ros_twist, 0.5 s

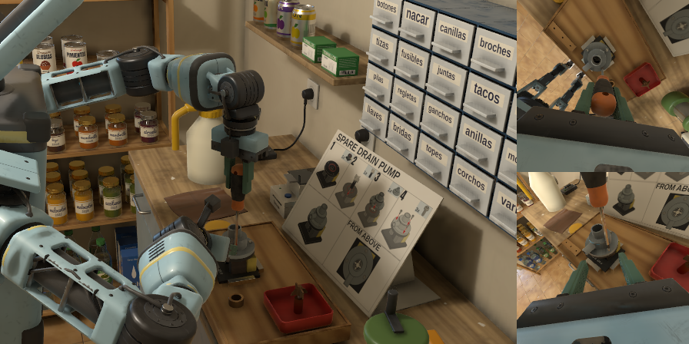R 420 -78 152, 54 65 -53, 77 -64 1, 56. L 476 -35 269, 0 0 -100, 60 -80 0, 32. Base. Camera 79 -1225 877, 32 85 -42, 94 -33 3

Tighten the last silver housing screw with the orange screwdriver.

right_twist: {linear: {x: 0.000, y: 0.000, z: 0.000}, angular: {x: 0.00, y: 0.00, z: 0.00}}
right_gripper: {position: 0.056}
left_twist: {linear: {x: -0.010, y: 0.004, z: -0.001}, angular: {x: 0.01, y: 0.01, z: 2.14}}
left_gripper: {position: 0.000}
cmd_vel: {linear: {x: 0.000, y: 0.000}, angular: {z: 0.000}}
